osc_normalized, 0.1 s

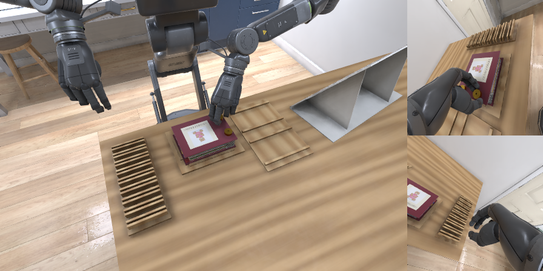R 421 -289 197, 0 0 -100, 100 1 0, 10, tips 15 34 124, 24 59 125, 7 59 125, -10 40 66, -22 39 60. L 430 16 60, 0 -1 -100, -75 66 -1, 25, tips 16 -27 124, 23 -66 125, 6 -68 125, -10 -41 59, -22 -40 54. Base. Camera 863 -176 556, -59 19 -79, 31 95 0

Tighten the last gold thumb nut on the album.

[-0.002, 0.002, 0.001, 0.000, 0.000, 0.000, 0.80, 0.000, 0.000, 0.000, 0.000, 0.000, 0.000, 0.000, 0.000, 0.000, 0.000, 0.000, 0.000, 0.000, 0.000, 0.000, 0.002, 0.003, 0.003, 0.002, 0.001, 0.322, 0.45, 0.002, 0.006, -0.001, 0.006, -0.003, 0.000, 0.000, 0.000, 0.000, 0.003, 0.001, 0.006, -0.002, 0.000, 0.008, 0.000, 0.000, 0.000]
